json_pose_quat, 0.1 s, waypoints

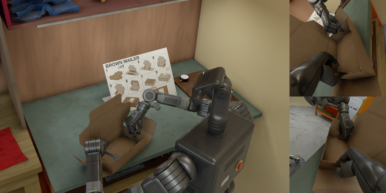R 461 -89 894, -23 12 -97, 28 96 6, 0, tips 15 39 124, 18 50 125, 6 45 63, -10 43 55, -22 42 50. L 495 118 891, 28 0 -96, -37 92 -10, 17, tips 15 -24 124, 16 -69 125, 7 -43 70, -10 -41 61, -22 -40 56. Base. Camera -401 859 2097, 52 -61 -59, -75 -67 3
{"right": {"position": [0.461, -0.089, 0.894], "rotation": [0.121, -0.136, -0.982, -0.046], "gripper": 0.000, "thumb": [0.015, 0.039, 0.124], "index": [0.018, 0.050, 0.125], "middle": [0.006, 0.045, 0.063], "ring": [-0.010, 0.043, 0.055], "little": [-0.022, 0.042, 0.050]}, "left": {"position": [0.495, 0.118, 0.891], "rotation": [0.137, -0.193, 0.971, -0.026], "gripper": 0.017, "thumb": [0.015, -0.024, 0.124], "index": [0.016, -0.069, 0.125], "middle": [0.007, -0.043, 0.070], "ring": [-0.010, -0.041, 0.061], "little": [-0.022, -0.040, 0.056]}, "base": [0.000, 0.000, 0.000]}

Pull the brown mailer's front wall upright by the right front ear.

{"right": {"position": [0.461, -0.091, 0.886], "rotation": [0.127, -0.140, -0.981, -0.042], "thumb": [0.021, 0.061, 0.115], "index": [0.021, 0.028, 0.114], "ring": [-0.010, 0.043, 0.056], "little": [-0.021, 0.041, 0.051]}, "left": {"position": [0.495, 0.119, 0.891], "rotation": [0.139, -0.194, 0.971, -0.026], "gripper": 0.024, "thumb": [0.015, -0.018, 0.124], "index": [0.016, -0.070, 0.125], "middle": [0.006, -0.044, 0.074], "ring": [-0.010, -0.041, 0.065], "little": [-0.021, -0.039, 0.058]}, "base": [0.000, 0.000, 0.001]}
